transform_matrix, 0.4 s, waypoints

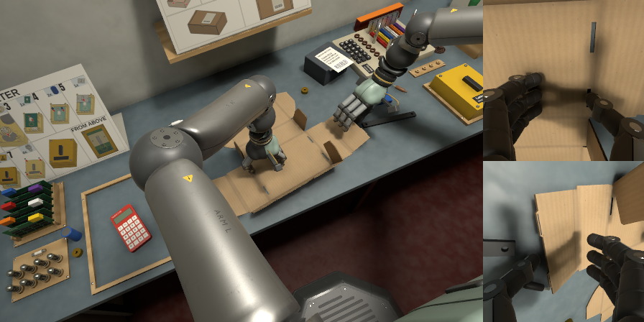R 592 -216 42, -5 46 -88, -10 88 47, 60, tips 0 -40 145, 23 38 147, 0 38 147, -23 38 147. L 576 92 20, 0 0 -100, -1 100 0, 55, tips 0 37 145, 23 -35 147, 0 -35 147, -23 -35 147. Base. Camera 179 243 763, 51 -11 -85, -38 -92 -11
right matrix: -0.994 -0.103 -0.046 0.592 -0.113 0.878 0.465 -0.216 -0.008 0.467 -0.884 0.042; gripper: 0.060; thumb: 0.000 -0.040 0.145; index: 0.023 0.038 0.147; middle: 0.000 0.038 0.147; ring: -0.023 0.038 0.147
left matrix: -1.000 -0.005 0.000 0.576 -0.005 1.000 -0.005 0.092 0.000 -0.005 -1.000 0.020; gripper: 0.055; thumb: 0.000 0.037 0.145; index: 0.023 -0.035 0.147; middle: 0.000 -0.035 0.147; ring: -0.023 -0.035 0.147
base: 0.000 0.000 0.000

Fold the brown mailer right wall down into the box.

right matrix: -0.994 -0.087 -0.073 0.589 -0.113 0.728 0.676 -0.181 -0.005 0.680 -0.733 0.039; gripper: 0.061
left matrix: -1.000 -0.002 -0.008 0.573 -0.002 1.000 0.023 0.095 0.008 0.023 -1.000 0.009; gripper: 0.054; index: 0.023 -0.037 0.148; ring: -0.023 -0.038 0.147
